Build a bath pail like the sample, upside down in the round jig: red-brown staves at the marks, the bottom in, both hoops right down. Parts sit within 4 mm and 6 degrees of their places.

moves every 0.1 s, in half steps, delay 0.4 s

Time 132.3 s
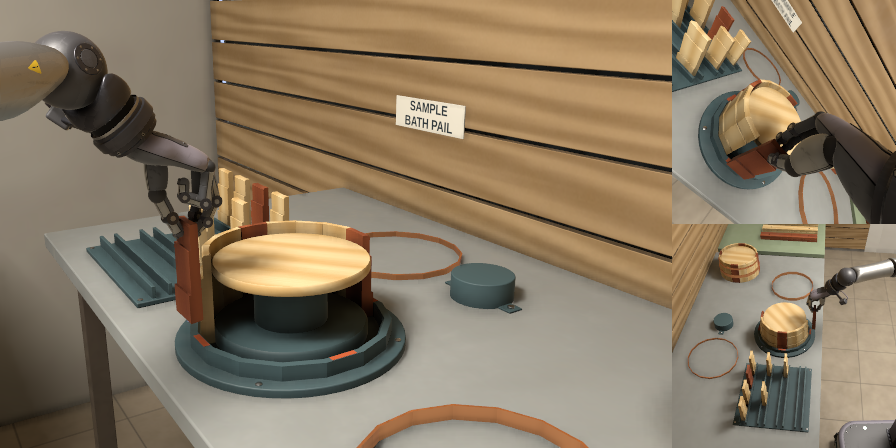C517 R458558428505600504584494554004t512530604i520547605m505547605r492536547e395517351

R499498502
hold
hold
R503500503503496497500
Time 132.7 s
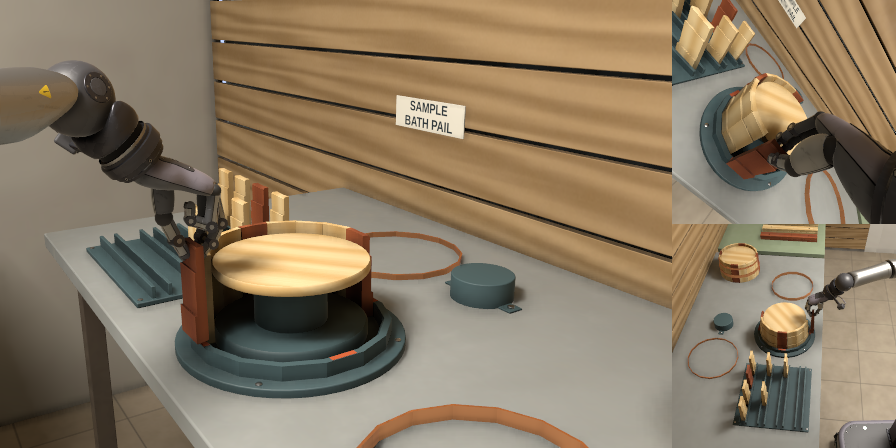C517 R459562428506600504584493554004t512530604i520547605m505547605r492536547e396517351

R507500503505494494500
R517502508
R520502513
R519502515
R513502513500502500500
R505502509
R501502506500504500500
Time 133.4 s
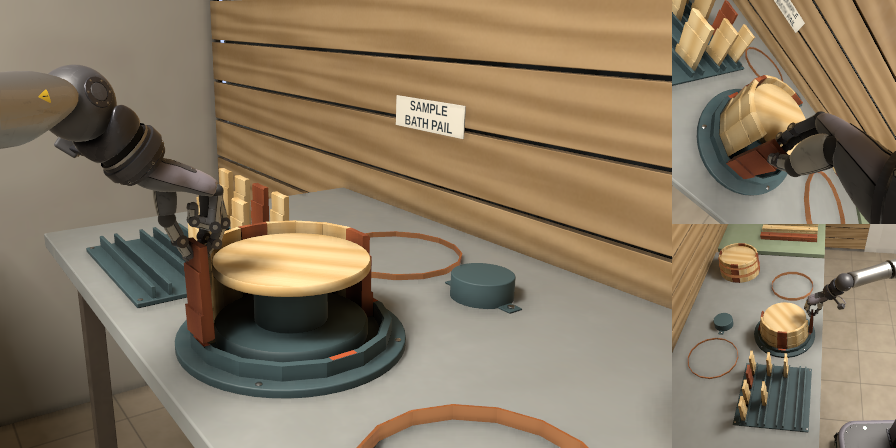C517 R461562429508600506582490556004t512530604i520547605m505547605r492536547e397517351

hold
hold
hold
R497502503
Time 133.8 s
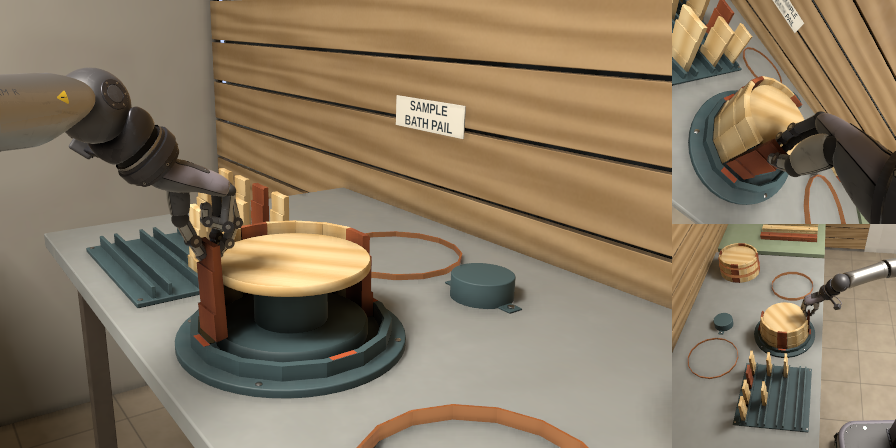C517 R463562431508599506583490555004t512530604i520547605m505547605r492536547e399516353

R497506503
R497510503499500502500
R500514503
R502512504497502503500
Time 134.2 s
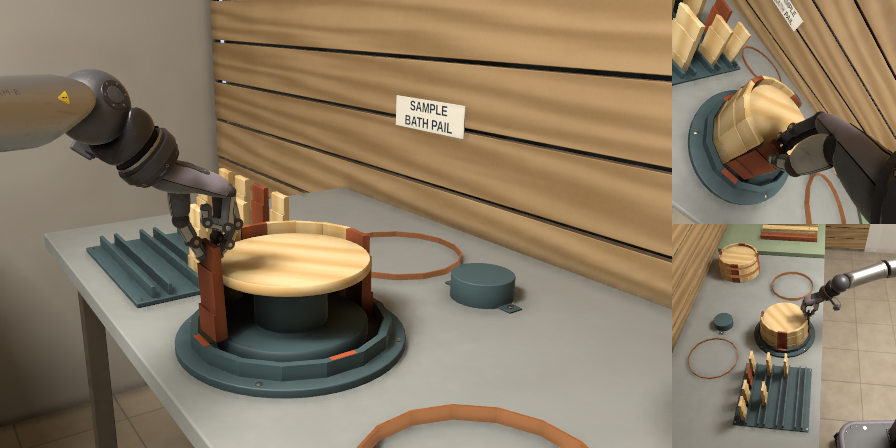C517 R463563431508599506583490554004t512530604i520547605m505547605r492536547e399516353

R502508507496502505500
R502504507496502505500
hold
hold
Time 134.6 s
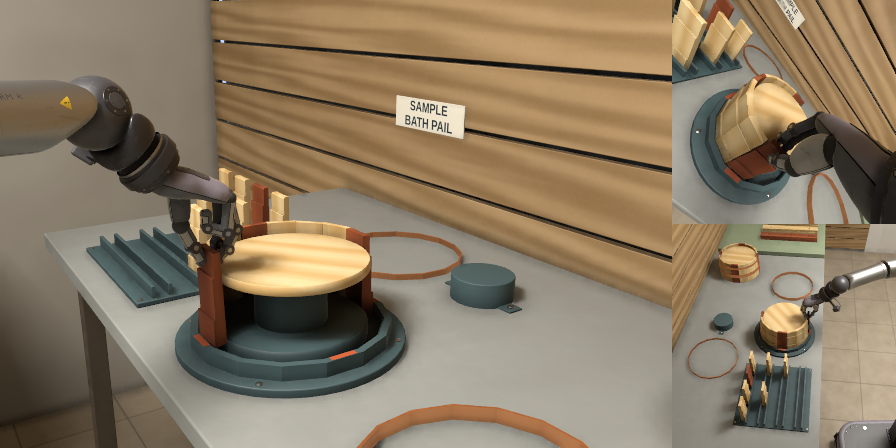C517 R463565431507600505584491554004t512530604i520547605m505547605r492536547e400516353

Rt500512496i498493497m500495497
hold
Rt500509497i499495498m500496498
R499504502t501503499i500499500m500498500
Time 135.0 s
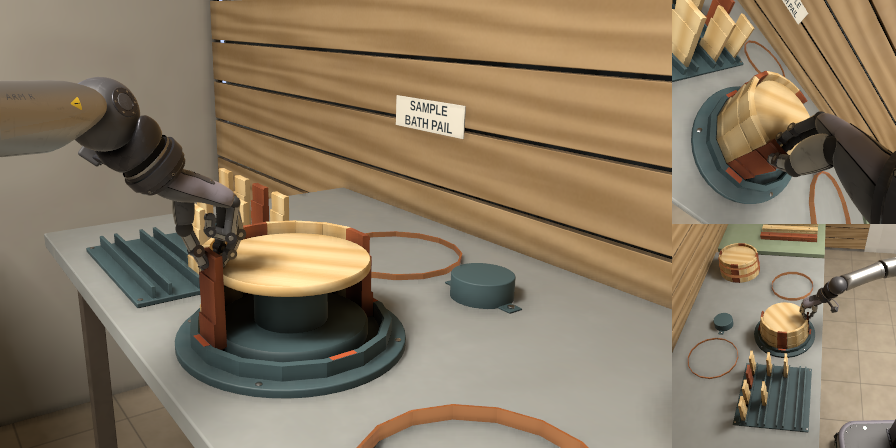C517 R463566432505600504584494553004t512530604i520547605m505547605r492536547e402516354

R499510502t501499500i501501500m500501500
R499510502t501498500i500503500m500502500
Rt500497500i500504500m500503500
Rt500496500i500505500m499504500
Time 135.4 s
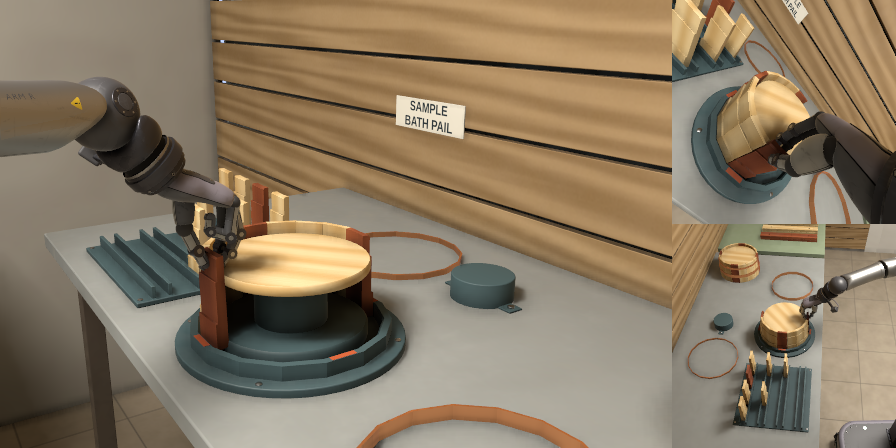C517 R463566432505600504584494553005t511530604i520547605m505548605r492536547e402516354

R499496502t500495500i500506500m500506500r500499504
R499474504
R497452513r500499504
R491452547r500499504
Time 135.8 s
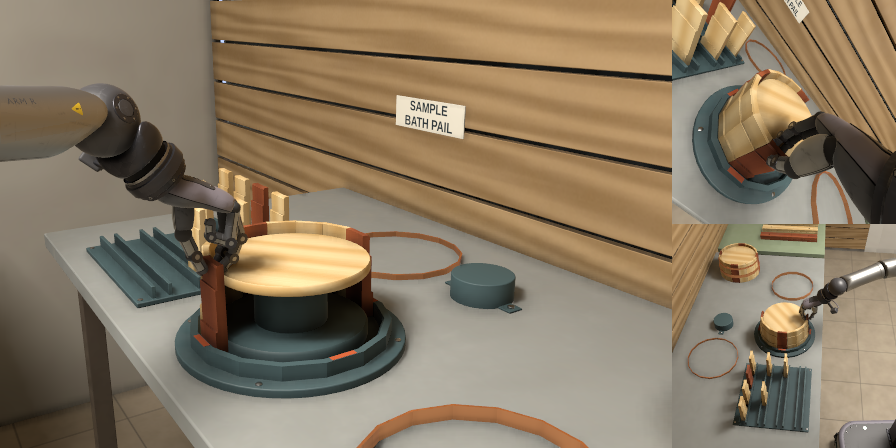C517 R463567432505600504584494553012t512527605i520551605m505551605r492536547e402516354

R482466586t501500500r500499504
R476484616
R474492628r500500502
R473496632
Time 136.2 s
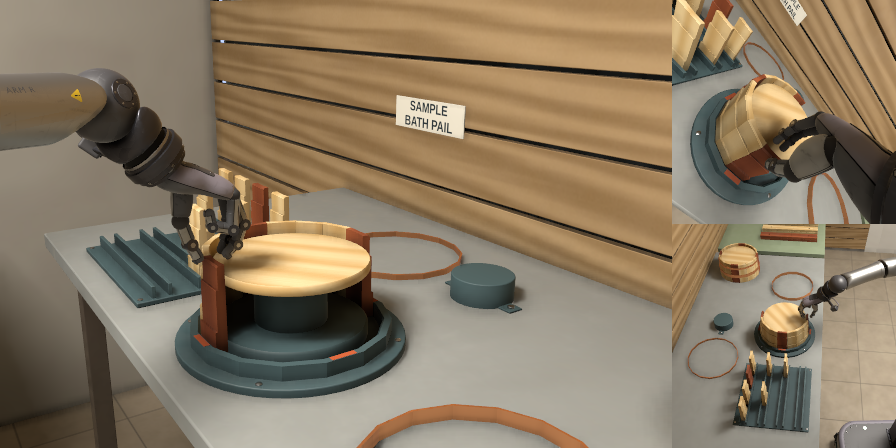C517 R463561434505600504584494553020t512523605i520555605m505555605r492534552e403515355

R472498631
R472500631
R472500631
R472498631e558482629
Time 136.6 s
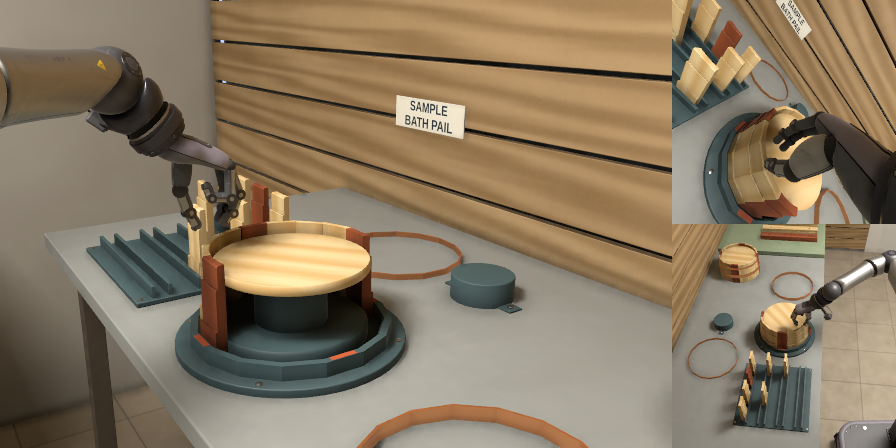C517 R459559455505600504584494553020t513523605i520555605m505555605r492534555e419511368

R472498631e547488630
R471498633501498498500
R471498633
R472500631
